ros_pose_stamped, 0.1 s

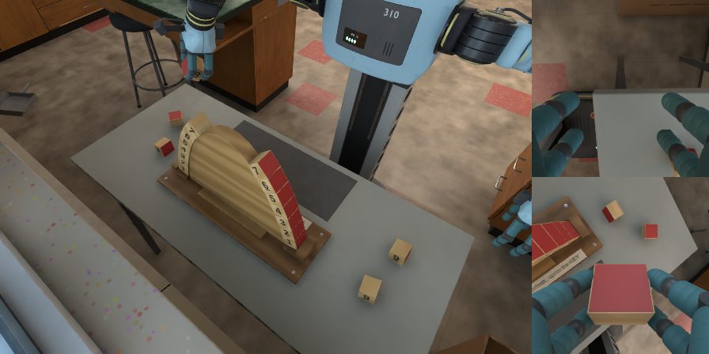R 476 -285 1097, 1 -38 -92, -55 -78 32, 40, tips 18 -28 131, 19 29 131, -19 28 131, -19 -28 131. L 301 498 890, 0 0 -100, 100 -2 0, 67, tips 18 42 131, 19 -42 131, -19 -42 131, -19 41 131. Base. Camera 893 265 1520, -48 -38 -79, -62 79 -1
right_pose: {position: {x: 0.4755, y: -0.2854, z: 1.0973}, orientation: {x: 0.940, y: -0.280, z: 0.058, w: 0.185}}
right_gripper: {position: 0.0400}
right_thumb: {thumb_x: 0.0184, thumb_y: -0.0275, thumb_z: 0.1307}
right_index: {index_x: 0.0186, index_y: 0.0286, index_z: 0.1309}
right_middle: {middle_x: -0.0186, middle_y: 0.0281, middle_z: 0.1310}
right_ring: {ring_x: -0.0186, ring_y: -0.0281, ring_z: 0.1309}
left_pose: {position: {x: 0.3014, y: 0.4982, z: 0.8897}, orientation: {x: -0.715, y: -0.699, z: 0.000, w: 0.002}}
left_gripper: {position: 0.0672}
left_thumb: {thumb_x: 0.0185, thumb_y: 0.0417, thumb_z: 0.1308}
left_index: {index_x: 0.0186, index_y: -0.0417, index_z: 0.1311}
left_middle: {middle_x: -0.0186, middle_y: -0.0416, middle_z: 0.1313}
left_ring: {ring_x: -0.0186, ring_y: 0.0415, ring_z: 0.1311}
base: {forward: 0.0000, left: 0.0000, turn_left: 0.000}

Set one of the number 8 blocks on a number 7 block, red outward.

right_pose: {position: {x: 0.5133, y: -0.2369, z: 1.1070}, orientation: {x: 0.866, y: -0.459, z: 0.096, w: 0.171}}
right_gripper: {position: 0.0250}
right_thumb: {thumb_x: 0.0184, thumb_y: -0.0191, thumb_z: 0.1291}
right_index: {index_x: 0.0186, index_y: 0.0156, index_z: 0.1278}
right_middle: {middle_x: -0.0186, middle_y: 0.0150, middle_z: 0.1279}
right_ring: {ring_x: -0.0186, ring_y: -0.0145, ring_z: 0.1283}
left_pose: {position: {x: 0.3015, y: 0.4985, z: 0.8896}, orientation: {x: -0.715, y: -0.699, z: 0.000, w: 0.001}}
left_gripper: {position: 0.0674}
left_thumb: {thumb_x: 0.0185, thumb_y: 0.0419, thumb_z: 0.1308}
left_middle: {middle_x: -0.0186, middle_y: -0.0420, middle_z: 0.1313}
left_ring: {ring_x: -0.0186, ring_y: 0.0418, ring_z: 0.1311}
base: {forward: 0.0001, left: -0.0001, turn_left: 0.000}
